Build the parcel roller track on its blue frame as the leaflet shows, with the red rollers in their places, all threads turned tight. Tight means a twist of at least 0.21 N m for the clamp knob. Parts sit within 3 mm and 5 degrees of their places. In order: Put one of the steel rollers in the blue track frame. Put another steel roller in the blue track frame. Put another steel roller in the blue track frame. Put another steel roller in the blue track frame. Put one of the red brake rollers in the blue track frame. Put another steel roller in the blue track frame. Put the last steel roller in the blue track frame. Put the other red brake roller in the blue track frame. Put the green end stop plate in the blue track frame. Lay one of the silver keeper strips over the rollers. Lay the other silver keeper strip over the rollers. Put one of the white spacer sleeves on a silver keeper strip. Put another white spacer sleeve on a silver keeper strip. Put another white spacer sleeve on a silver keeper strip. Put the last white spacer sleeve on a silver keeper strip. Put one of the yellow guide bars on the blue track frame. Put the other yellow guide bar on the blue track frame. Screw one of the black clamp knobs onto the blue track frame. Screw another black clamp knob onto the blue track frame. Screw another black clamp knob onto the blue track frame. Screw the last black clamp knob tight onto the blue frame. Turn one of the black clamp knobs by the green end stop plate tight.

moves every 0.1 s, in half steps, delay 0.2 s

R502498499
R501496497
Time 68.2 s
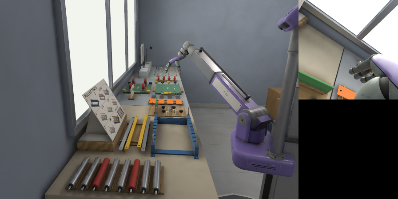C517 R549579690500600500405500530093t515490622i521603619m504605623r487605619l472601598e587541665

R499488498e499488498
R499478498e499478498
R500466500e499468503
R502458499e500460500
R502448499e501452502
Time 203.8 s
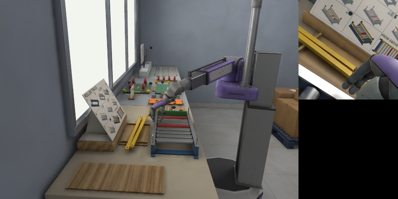C517 R514635580498599489401500514026t514526621i521567623m504567622r487568620l472567608e563581601

hold
Rl499501500
hold
hold
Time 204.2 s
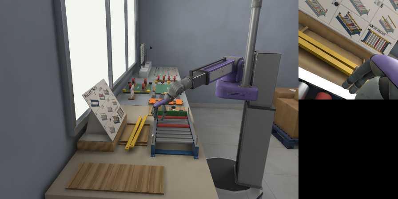C517 R517635585498599489403501525027t515526622i521568623m504568623r487569620l473572608e565580602

Rt500496501i500506501m500502501r500499499l500501500
Rt500486502i501517500m500512502r500490496l501497500
Rt500475502i502527498m501524502r501479485l505479494
Rt500473500i502528496m502531500r503468471l509465479
Rt500476498i502519496m502525498r503475467l508468468
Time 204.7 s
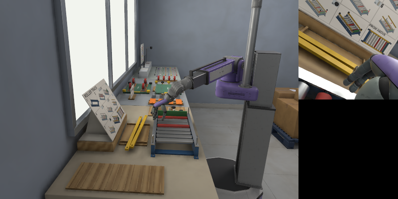C517 R517635584499599490403501525044t515518623i522579623m504575624r487563617l473570608e565580602

Rr502486478l505481472
Rl503494484
Rr501499497
R501494502r501499497l502499498
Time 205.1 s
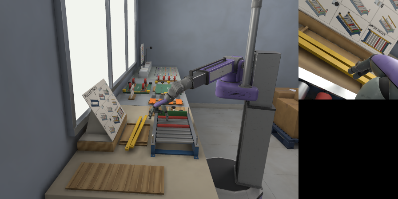C517 R517635584498599490403501525093t515491622i524603619m506604623r491533584l480534577e565580602

R501478502l501499498
R503460507500504500500t500502500i500499500m500498500r500498496l500500497
R514446527501520497500t500506500i500495501m500494500
R526444552503536497500t500509500i500493502m500491500
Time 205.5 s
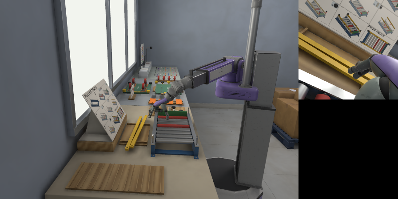C517 R516632585498599489403501525093t515490622i524603619m506605623r492532581l482532573e565579602

R539466575502552495500t500510500i500491503m500489500
R546494588502562495500t500511500i500492502m500489500r500500499
R548512595504568492500t500511500i500491502m500489500
R549516597505570492500t500511500i500491501m500489500
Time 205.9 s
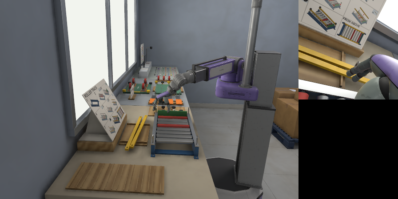C517 R522624596498600491413503550080t515500622i524595622m506594623r491531579l481532571e568571605

R549516597506570493500t500509500i500490501m500489500
R549514597504570494500t500507500i500490500m500489500
R549514597504570494500t500505500i500490500m500489500
R550516599504570494500t500505500i500492500m500495500
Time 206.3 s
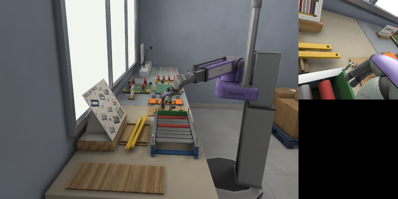C517 R532627615498600493447505584055t515512622i524583623m506580623r491531578l481532571e571572611

R549516597506570493500t500506500i500496500m500495500
R549516597504570494500t500507500i500495500
R550514599505572496500t500499500i500497500m500499500
R549514597505570496500t500505498i499492499m500495499r500500498l501500499
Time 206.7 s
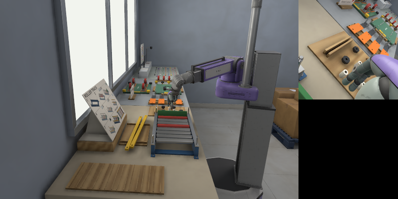C517 R542630634499600496493504600039t515519622i524574623m506572623r491531578l481532571e570575620

R551516596505570496500t500501500i500498500m500499500r500500499l501500500
R547518591505566496500t500505500
R539524575505554496500t501508498i500497499m500497499r500500499l501500499
R527534556503540497500t500501500i500501500m500501500r499500500l500500501
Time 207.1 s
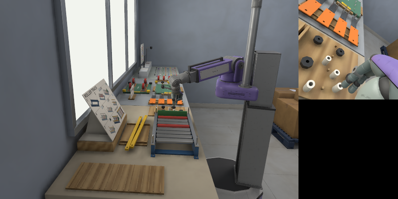C517 R552633653499600498540502592031t515522622i524569623m506569622r491531578l482532570e567578635

R516540530502522499500t500500501r499500500l500500501
R507536512r500500501
R503522503
R501508502
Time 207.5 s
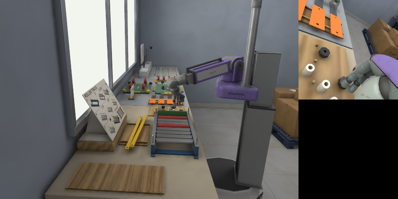C517 R556640663500600500561500580029t515525622i524570623m506569622r491531578l481532570e566583646

Rr500500499
hold
hold
R503520501
R503540501t500503499i500498500m500499500
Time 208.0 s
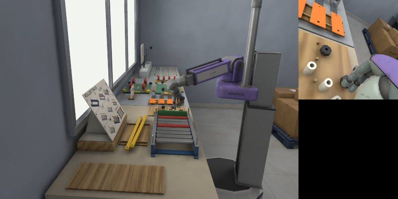C517 R556642663500600500560500580030t515525622i524570623m506570623r491531578l482532571e566586646

R503548501t500507499i500494500m500496500
R501540502500502500500t500510499i500491499m500492500
R501522502t500509500i500494499m500490500
R501508502t500503500i500495499m500496500
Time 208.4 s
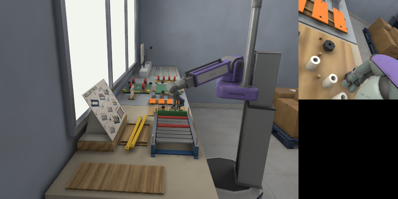C517 R557649663500600500560500580026t515528622i524568623m506568623r491531578l482532571e566591646

Rt500498500i500498500m500498500
Rm500501500
Rt500504499i500503500m500498499l501500500
Rt501509497i499500499m500495498r500499496l501500497
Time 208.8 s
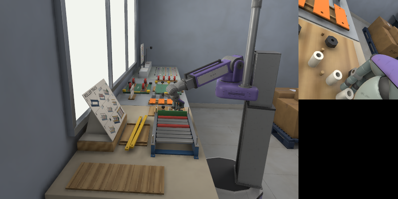C517 R557652663500600500561500579014t515533622i524561622m506562623r491531578l482532571e565594646

Rt501513496i499497499m499493498l502499496
R501486502t500509497i499497499r500499496
R503468501t500505499i500498500m500495499r500499496l502500496
R502440493500498500500m500496498r500499496l502499496
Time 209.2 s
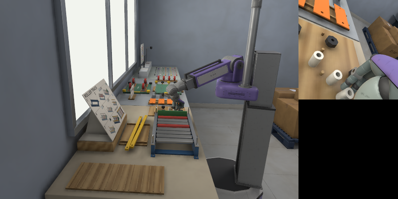C517 R557652663500600500561500579011t516535621i523562622m506561623r491531576l482532568e565594646

R502412482500494500500t499505498r500499496l501499496
R502402459500488500500t499507498i499497500m500495498r500499496l501499496
R505412432500480500500t499509497i499496499r500499496
R507436405500474500500m500494498r500499496l501500497
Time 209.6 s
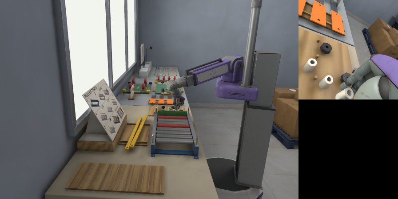C517 R557641661500600500560500580011t516535621i524562623m506560623r492530572l484530563e566585644

R507462388500470500500t500510497i500496499r500499496
R508480378499468498500r500499496
R507488376499468498500r500500496l500501499
R508492378498466501500i499495499m499493497l500501499
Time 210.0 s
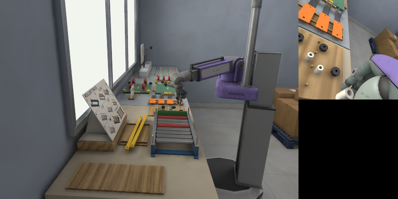C517 R558627644500600501546499589011t516535621i523562622m506560623r492528568l484530559e570574629

R508492378498466501500
R509492375497466499500
R507492376497466499500r500501497
R507492376497466499500
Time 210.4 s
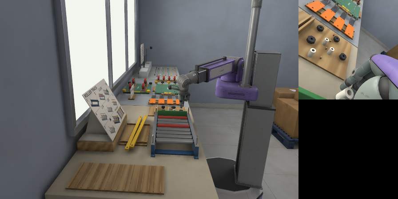C517 R559625619500600501524499597010t516536622i523562623m506560623r492528566l483531557e575572606

R506490374498466501500
R507492376498466501500
R509492375497466499500
R508492378497466499500
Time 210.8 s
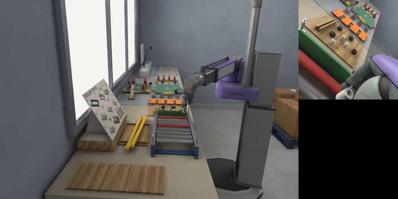C517 R560623593500600501501499600010t516536622i523562623m505560623r492529564l483531557e580571584

R507492376498466501500t499509497m500494498
R506492374498466501500
R508490373498466501500
R507490376498466501500
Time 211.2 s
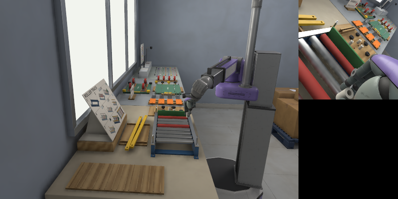C517 R561622568500600501478499597010t516536622i523562623m505560623r492529564l483531557e585570563

R507492376498466501500
R507492376497466499500
R507492376497464499500
R507492382498468501500
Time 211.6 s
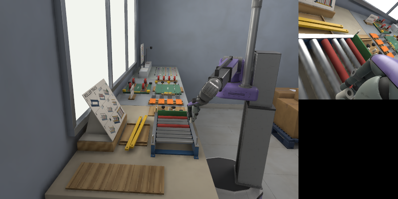C517 R562620543500600502456498590010t515536622i523562623m506560623r492529564l483531557e590569542

R507494393498470501500
R504502419498478501500
R502516454498486501500
R501522485
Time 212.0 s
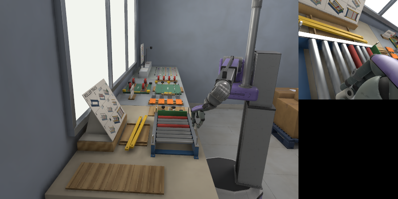C517 R563619519500600502437499578010t515536622i523562623m506560623r492529564l483531557e594568523

R501514497t498506498i500498499m501496498
hold
hold
hold
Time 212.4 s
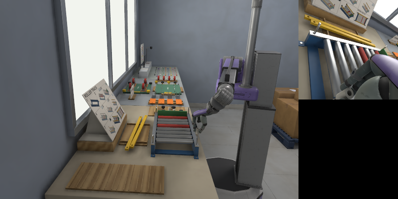C517 R564622513499600501432499574010t515535622i523562623m506560623r492529564l483531557e595570519

R501510502500500496500
R500520500504500492500
R498522501504500494500
R498514501
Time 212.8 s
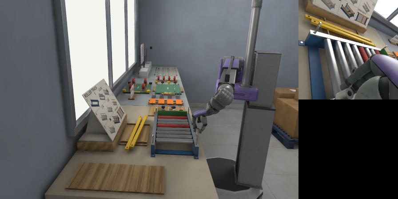C517 R564623513500600501432499574011t514535622i524562622m507560623r492529564l483531557e595571518

R499506503
hold
hold
hold
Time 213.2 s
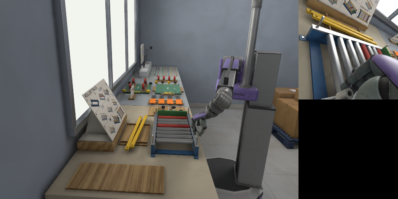C517 R564627513503600503432500574011t514535622i524562622m507560623r492529564l483531557e594574517

R501512502t500506498
R501528502
R499540503
R499542503501500497500t500505498i499498500m499496498r500500499
R499534503t500502500i500499500m500499500r500500499
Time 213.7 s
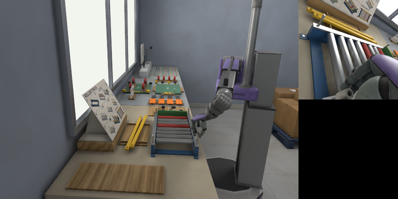C517 R564629513503600503432500574011t514535622i524562622m507560623r492529564l483531557e594576517

R500524500t500499500i500501500m500501500r499500500l500500499
R501512502r499500500l500500499
Rt500499500i500501500m500501500r500500499l500500501
Ri500501500m500501500r501500500l500500501
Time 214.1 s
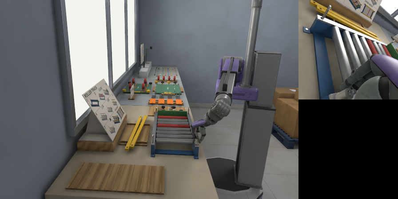C517 R564637513504600504432500574013t514534622i524562622m507561623r492529564l483531556e593583517

Rt500497500i500503500m500503500
Rt500492500i500508501m500508500r500500503l500500502
Ri500508501r499501506l500500508
Ri500506500l500499508
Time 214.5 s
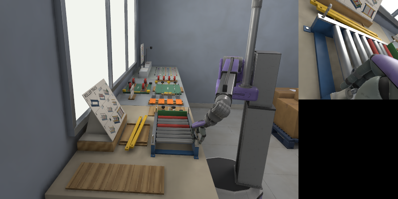C517 R564637513504600504432500574017t514532622i524565622m507564623r493529565l483531557e593583517

Rt501498500i500502500r499501507l500500505
R499488503t501499500i500499500r499501507l500500505
R499466503r500500505
R498438511500502500500i500498500r500501504l500502506
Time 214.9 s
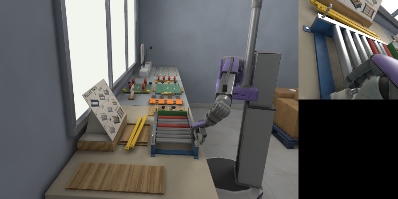C517 R564637513504600504432500574030t515526622i524572623m507570623r492530573l482530564e593583517

R498410529500506500500
R496404557501512502500l500501502
R494426592501520502500l500501501
R491460619501526502500
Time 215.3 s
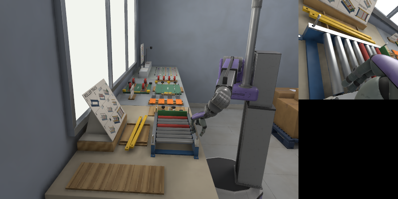C517 R563624517504600503434500575030t515525622i524570623m507570623r492531578l482532570e593574519

R491490629501528502500
R490510632501528502500l500500501
R490518632501530502500
R490518634501530502500
